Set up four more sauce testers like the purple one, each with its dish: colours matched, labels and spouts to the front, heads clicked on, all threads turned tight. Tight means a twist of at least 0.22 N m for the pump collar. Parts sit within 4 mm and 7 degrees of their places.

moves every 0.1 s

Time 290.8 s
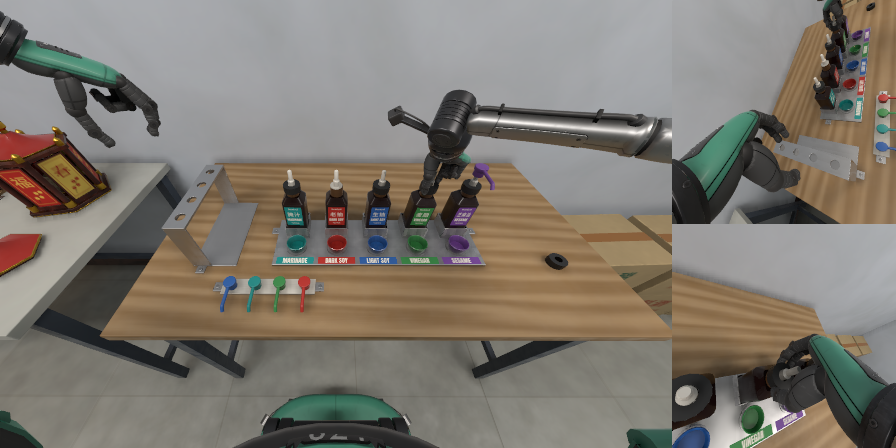C547 R559579364498600501571501571033t515524624i525571625m506572625r490542556l478541551e605519285 L408540350500600501428501431052t515487624i524420625m506420625r490460566l478461560e379516257 E500541

R499499498499560499500
R499499499499560499500e452501530
R498499499498559500500e451501526
R498499498498558500500e449492521
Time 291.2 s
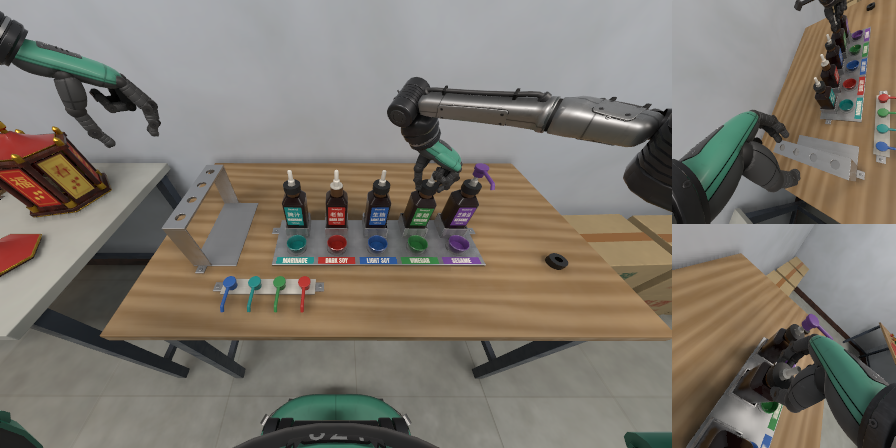C547 R558579363498600500600502495033t515524624i525571625m506572625r490542556l478541551e587519296 L408540350500600501428501431052t515487624i523420625m506420625r490460566l478461560e379515257 E500541

R498499499499558499500e448495517
R499498500500553499500
R500498500500543499500e464510509
R501498499500528500500
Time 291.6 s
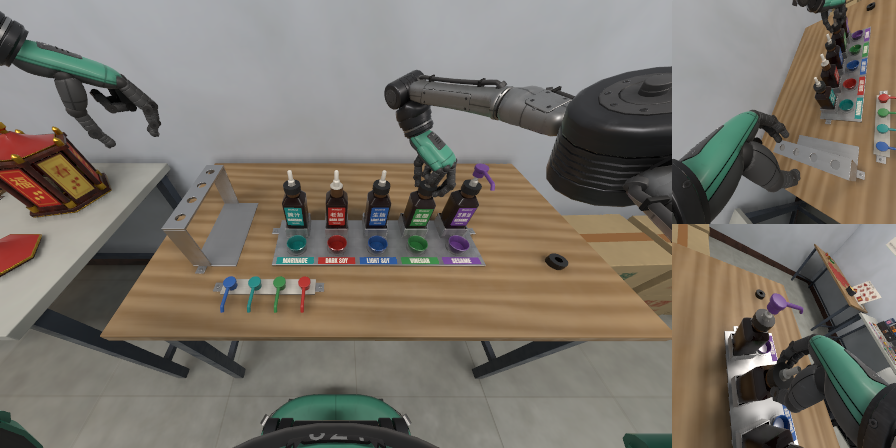C547 R557579363499600500574501433033t515524624i525571625m506572625r490542556l478541551e569520302 L408540351500600501428501431052t515487624i524420625m506420625r490460566l478461560e379516257 E500541

R500498500500513500500
R501498499
hold
hold
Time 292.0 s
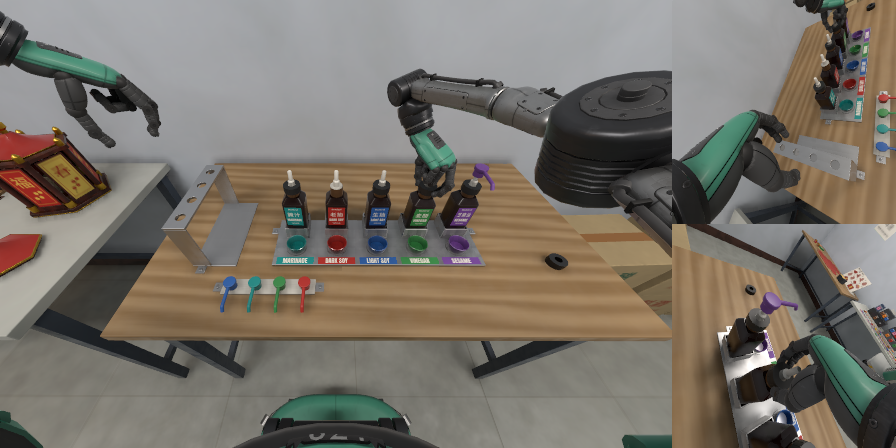C547 R557579363498600500570501428033t515524624i525571625m506572625r490542556l478541551e566521303 L408540351500600501428501431052t515487624i524420625m506420625r490460566l478461560e379516257 E500541

Rt504529491i497485497m499485495
R500498499500499499500t501510498i499495499m500495499
R500498499500498499500t500499500i501500500m500501500
R500498499500496500500t500499500i500501500
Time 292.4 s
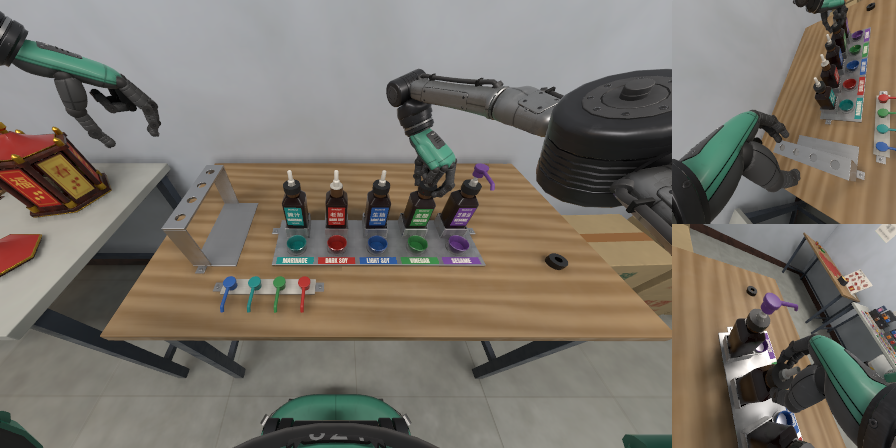C547 R557579363499600500571501430037t516521624i525573625m506573626r490542556l478541551e566521303 L408540351500600501428501431052t515487624i524420625m506420625r490460566l478461560e379516257 E500541

R501498499500488500500t500499500i500502500m500502500e507490499
R501499499500476500500t500499500i500502500m500502500
R501500499500462500500t499494500i500505500m500505500r500499501l500499501
R502500499500451500500i499503500m500503500r500497503l501498503e533476487
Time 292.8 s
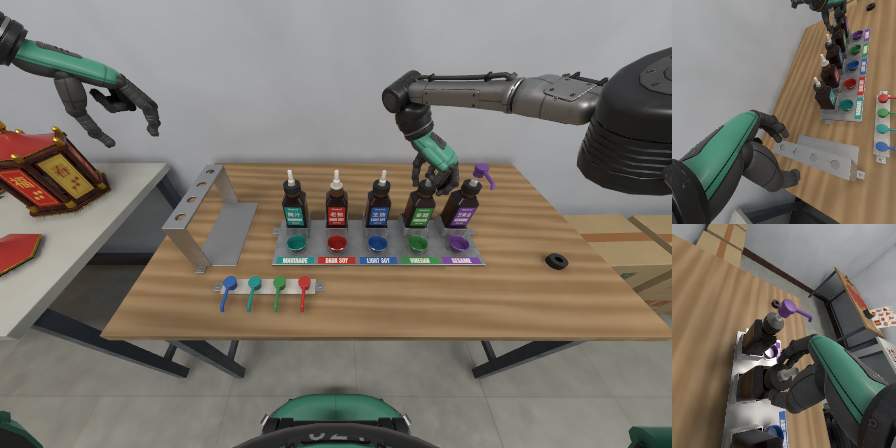C547 R558579363499600500593501463045t516517625i525576625m506577626r490542557l478541551e573515301 L408540351501600501428501431052t515487624i523420625m506420625r490460566l478461560e379516257 E500541

R502500499500446500500i499501500r500498506l501499505
R502500499500444500500t499500500
R501501499500444500500r500500503l500500502e540485478
R501500500500445500500t500502500r500500502l500500502
